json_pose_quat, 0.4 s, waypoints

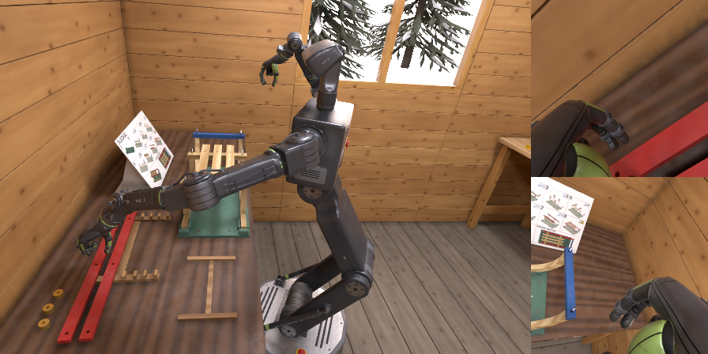R 359 -403 479, 0 0 -100, 98 -18 0, 34, tips 15 22 125, 24 71 126, 6 72 126, -10 40 66, -22 39 60. L 625 486 58, 0 0 -100, -89 -46 0, 36, tips 15 -21 125, 24 -72 126, 7 -72 125, -10 -40 66, -22 -39 59. Base. Camera -121 1096 831, 26 -84 -48, -94 -33 7
{"right": {"position": [0.359, -0.403, 0.479], "rotation": [0.000, -0.767, -0.642, 0.000], "gripper": 0.034, "thumb": [0.015, 0.022, 0.125], "index": [0.024, 0.071, 0.126], "middle": [0.006, 0.072, 0.126], "ring": [-0.010, 0.040, 0.066], "little": [-0.022, 0.039, 0.060]}, "left": {"position": [0.625, 0.486, 0.058], "rotation": [0.002, -0.854, 0.521, -0.001], "gripper": 0.036, "thumb": [0.015, -0.021, 0.125], "index": [0.024, -0.072, 0.126], "middle": [0.007, -0.072, 0.125], "ring": [-0.010, -0.040, 0.066], "little": [-0.022, -0.039, 0.059]}, "base": [0.000, 0.000, 0.000]}

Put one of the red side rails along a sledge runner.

{"right": {"position": [0.360, -0.403, 0.479], "gripper": 0.035, "index": [0.024, 0.072, 0.126], "middle": [0.006, 0.071, 0.126], "little": [-0.021, 0.039, 0.059]}, "left": {"position": [0.628, 0.486, 0.021], "rotation": [0.002, -0.855, 0.518, -0.001], "middle": [0.007, -0.073, 0.125], "ring": [-0.010, -0.041, 0.066], "little": [-0.021, -0.039, 0.059]}}
